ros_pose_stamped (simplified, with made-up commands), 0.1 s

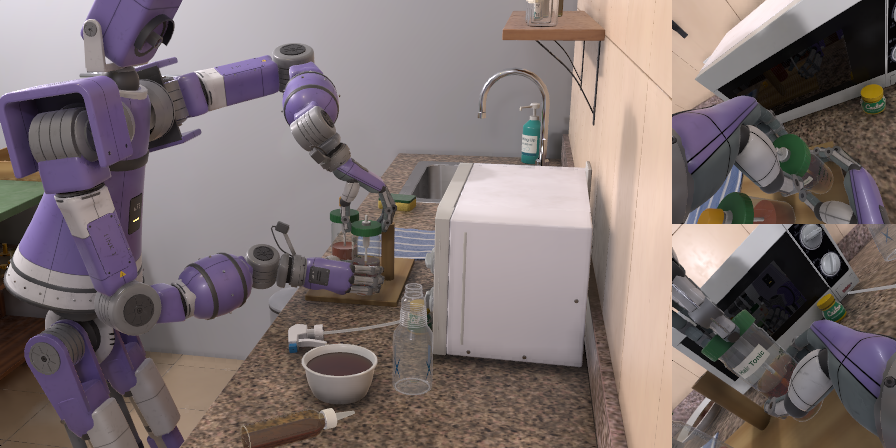R 473 159 60, 59 78 -21, 80 -60 1, 47, tips 16 12 124, 21 73 125, 4 75 125, -13 77 122. L 468 156 156, -1 0 -100, -96 -29 1, 56, tips 16 -11 125, 21 -82 126, 4 -82 126, -12 -77 122. Base. Camera 763 -1443 646, -21 93 -29, 98 21 -1
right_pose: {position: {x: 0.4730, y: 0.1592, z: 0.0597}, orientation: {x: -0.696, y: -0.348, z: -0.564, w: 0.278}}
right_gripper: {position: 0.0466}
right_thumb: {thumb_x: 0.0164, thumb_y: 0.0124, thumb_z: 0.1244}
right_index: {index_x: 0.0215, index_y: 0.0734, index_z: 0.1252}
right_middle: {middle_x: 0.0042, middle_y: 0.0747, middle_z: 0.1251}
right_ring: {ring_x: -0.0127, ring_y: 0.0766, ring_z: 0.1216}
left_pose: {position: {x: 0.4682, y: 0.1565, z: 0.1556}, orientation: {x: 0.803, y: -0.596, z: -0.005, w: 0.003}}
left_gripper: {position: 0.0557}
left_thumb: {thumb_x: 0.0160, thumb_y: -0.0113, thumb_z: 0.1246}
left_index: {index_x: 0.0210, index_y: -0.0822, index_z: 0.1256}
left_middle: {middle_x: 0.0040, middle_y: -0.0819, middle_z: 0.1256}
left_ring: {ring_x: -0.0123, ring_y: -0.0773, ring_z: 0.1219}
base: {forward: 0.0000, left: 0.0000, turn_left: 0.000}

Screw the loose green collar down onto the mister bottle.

right_pose: {position: {x: 0.4727, y: 0.1592, z: 0.0603}, orientation: {x: -0.695, y: -0.348, z: -0.563, w: 0.278}}
right_gripper: {position: 0.0319}
right_thumb: {thumb_x: 0.0175, thumb_y: 0.0409, thumb_z: 0.1191}
right_index: {index_x: 0.0209, index_y: 0.0586, index_z: 0.1220}
right_middle: {middle_x: 0.0045, middle_y: 0.0657, middle_z: 0.1228}
right_ring: {ring_x: -0.0126, ring_y: 0.0734, ring_z: 0.1212}
left_pose: {position: {x: 0.4673, y: 0.1560, z: 0.1556}, orientation: {x: 0.639, y: -0.769, z: -0.002, w: 0.004}}
left_gripper: {position: 0.0411}
left_thumb: {thumb_x: 0.0152, thumb_y: -0.0282, thumb_z: 0.1227}
left_index: {index_x: 0.0208, index_y: -0.0711, index_z: 0.1246}
left_middle: {middle_x: 0.0041, middle_y: -0.0747, middle_z: 0.1247}
left_ring: {ring_x: -0.0123, ring_y: -0.0762, ring_z: 0.1211}
base: {forward: 0.0000, left: -0.0001, turn_left: 0.000}
